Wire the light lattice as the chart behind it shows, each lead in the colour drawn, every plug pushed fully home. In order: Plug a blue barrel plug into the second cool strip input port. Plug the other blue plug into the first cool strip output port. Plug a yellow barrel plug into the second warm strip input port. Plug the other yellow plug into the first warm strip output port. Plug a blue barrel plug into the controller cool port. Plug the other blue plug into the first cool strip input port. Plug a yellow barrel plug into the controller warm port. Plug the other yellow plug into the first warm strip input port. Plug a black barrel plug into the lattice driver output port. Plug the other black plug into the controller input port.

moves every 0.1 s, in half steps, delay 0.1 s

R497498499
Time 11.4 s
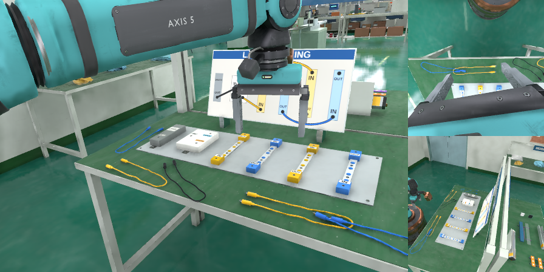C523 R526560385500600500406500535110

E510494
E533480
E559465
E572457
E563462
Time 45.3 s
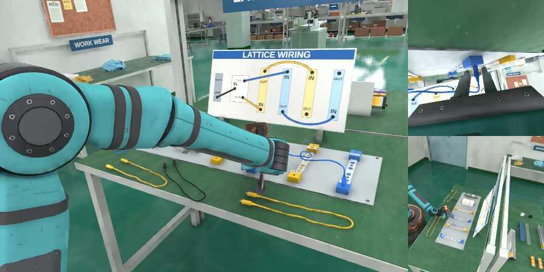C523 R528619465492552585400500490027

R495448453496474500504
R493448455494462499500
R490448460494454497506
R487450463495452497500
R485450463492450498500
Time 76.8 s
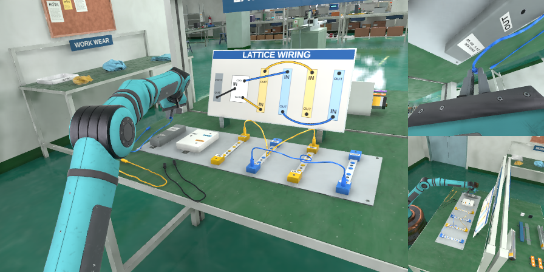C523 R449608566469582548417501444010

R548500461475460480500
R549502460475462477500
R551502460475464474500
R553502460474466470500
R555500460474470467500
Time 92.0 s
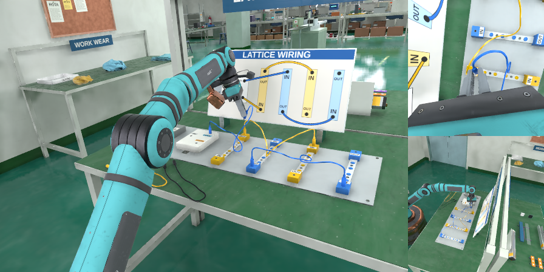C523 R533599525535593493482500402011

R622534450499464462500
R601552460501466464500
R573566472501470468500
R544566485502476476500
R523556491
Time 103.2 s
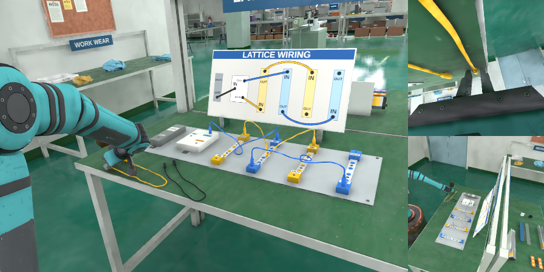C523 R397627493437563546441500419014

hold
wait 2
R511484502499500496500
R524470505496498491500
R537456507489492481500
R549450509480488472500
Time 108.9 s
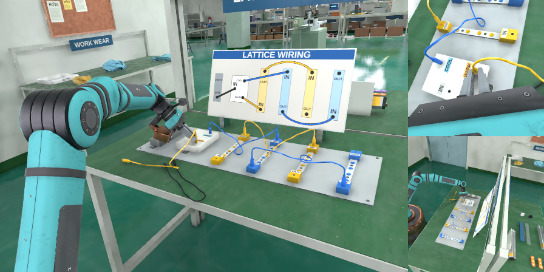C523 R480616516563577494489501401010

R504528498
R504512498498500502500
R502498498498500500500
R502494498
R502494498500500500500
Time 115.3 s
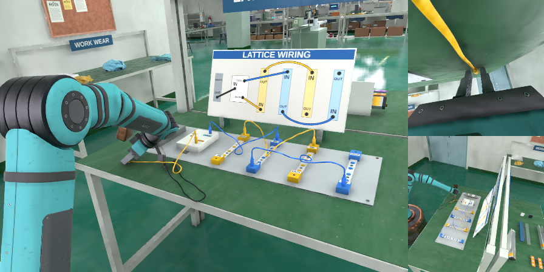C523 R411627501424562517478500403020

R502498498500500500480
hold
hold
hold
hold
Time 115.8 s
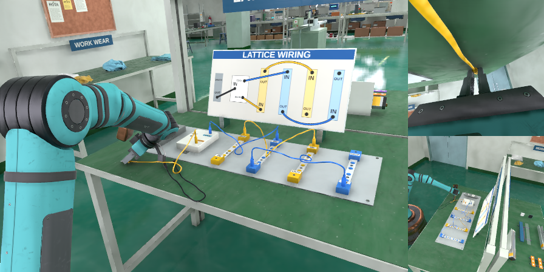C523 R411627501424562517478500403010

hold
R511484495501498494500
R525470492499496488500
R542456486497492476500
R556450484493490467500
R566452482491486459500
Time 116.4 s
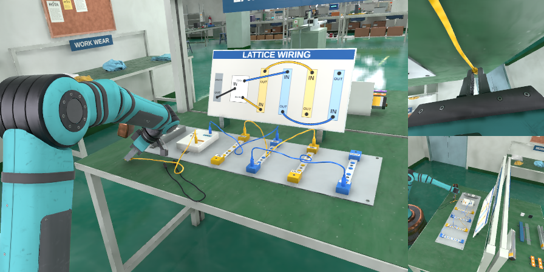C523 R415623500428568515480500402011

R572454480494486456500
R576462481494484454500
R580466480495484454500
R584472479496484454500
R586478479495486454500
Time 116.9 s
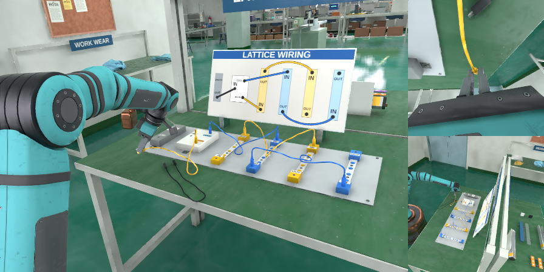C523 R430615497451587505491500400011

R589484479496486454500
R589488479497486454500
R591492480500484454500
R592494480501484452500
R592496480502484452500
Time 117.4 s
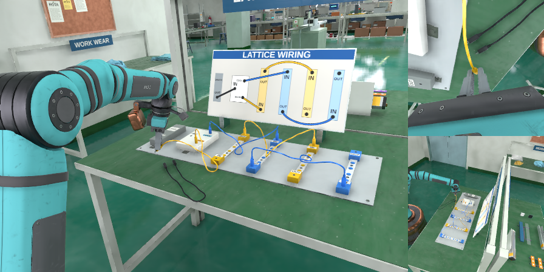C523 R448612493481598500501500400011

R590498480503484452500
R591498482504484454500
R589498482505484454500
R590496484506484454500
R591496482507486454500
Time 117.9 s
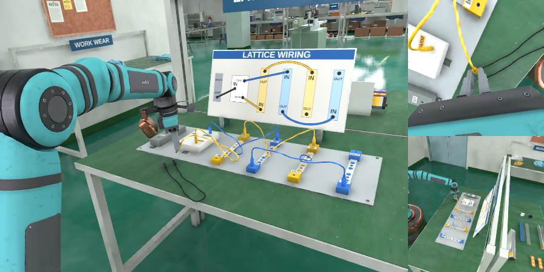C523 R466612489513599502512500401011

R591496484508486453500
R590498483507486453500
R588498485508484453500
R587498484511484455500
R579500486511486459500
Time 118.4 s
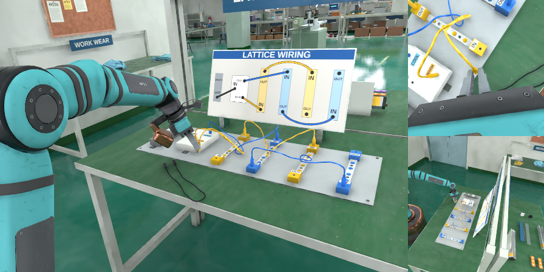C523 R487612486546588511523500403011

R569506488510488465500
R554512489506490475500
R541514493505492483500
R524512495503496490500
hold
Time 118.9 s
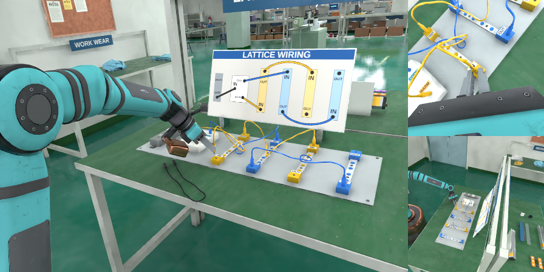C523 R498614485559578518530500404011

R503502497
hold
hold
R499502497
R499508497
R501512498501500498500
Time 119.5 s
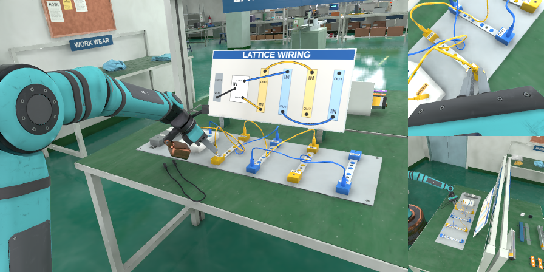C523 R498615484560578519530500404011

R501514498
R501512498
R498510499
R498512499
R498514499499500502500
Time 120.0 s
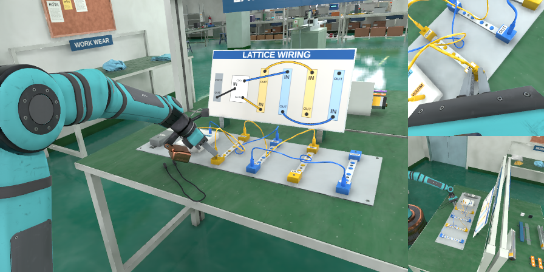C523 R498618484561577519530500404011

R501520498
R501526498499500504500
R501532498498500506500
R503538499498500508500
R503536499
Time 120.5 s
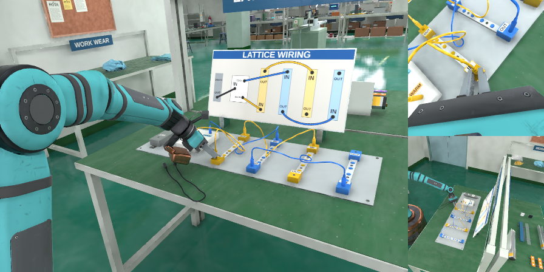C523 R498620485561577519530501405011

hold
R501512498497502503500
R501498498497502501500
R501494498500500500500
R501494496500500500500
hold
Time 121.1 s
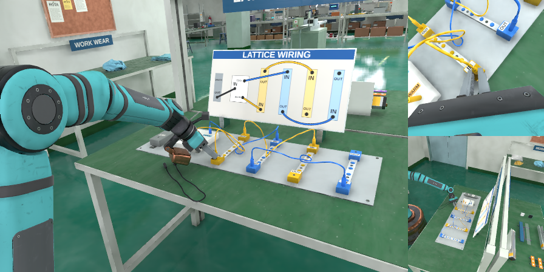C523 R498620485561577518529500404011

hold
hold
R499494498500500500515
hold
hold
hold
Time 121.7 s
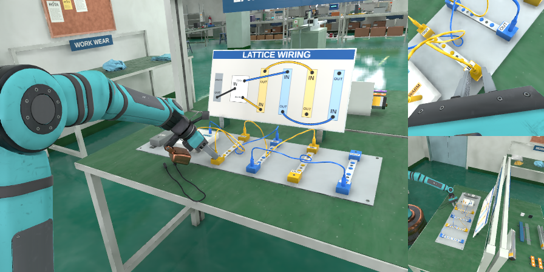C523 R498620484560578519529500404026

R493490496
R478474491
R467460486498506506500
R459454483497516516500
R465456485494526525503
R472460488493532531500
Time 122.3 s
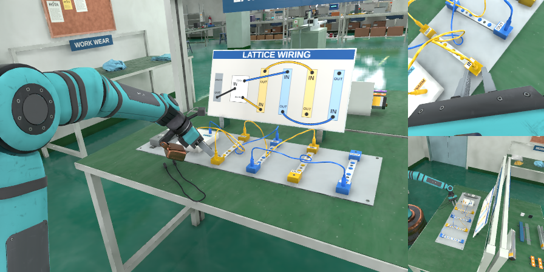C523 R494615483559579516527500404026

R482460490494536534500
R487458492496536534500
R489456492497536536500
R488458495499536536500
R484460498501536536503
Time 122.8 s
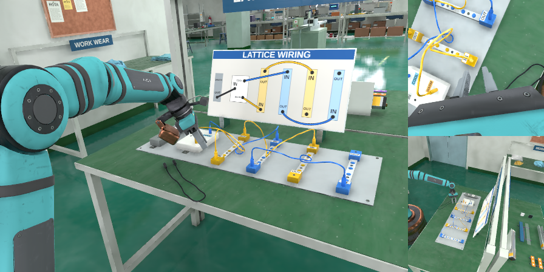C523 R490607481541591501503500400029

R476462499503536534500
R466466501507534534500
R460472503508534533500
R456478506508534533500
R452484507509536533500
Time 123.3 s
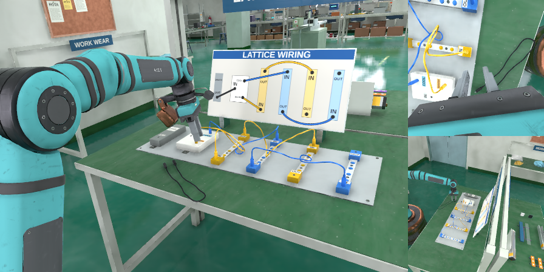C523 R484600481515599497476501403032

R448488508512536534500
R446492509513536534500
R448494510515534533503
R450498512516534530500
R452500511519536528500
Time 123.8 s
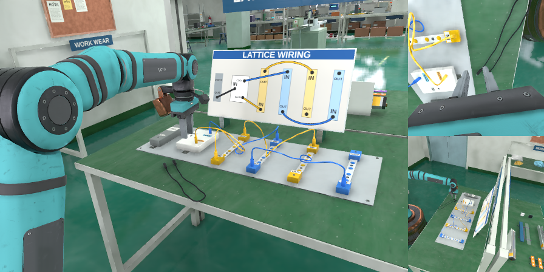C523 R474598483494600503454500411034

R453506511521536529500
R454510510523536528500
R459518512523534528500
R463522512523534525503
R470526511524534524500
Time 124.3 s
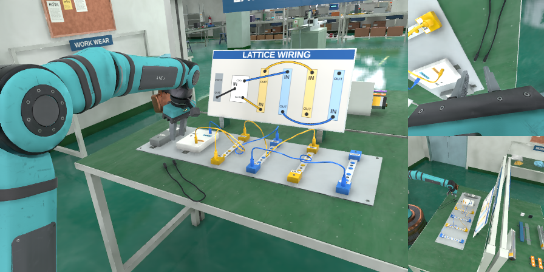C523 R464601486476594522432500427035

R474530511528536523500
R479532511529536522500
R485534508530536520500
R490534507528536519500
R494534508529536517500
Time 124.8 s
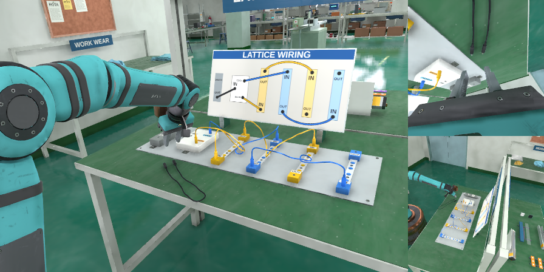C523 R460607489470585544417500444038

R495534509531534514500
R498534508532532513503
R500532504528530511500
R501528503523526508500
R502528501517520506500
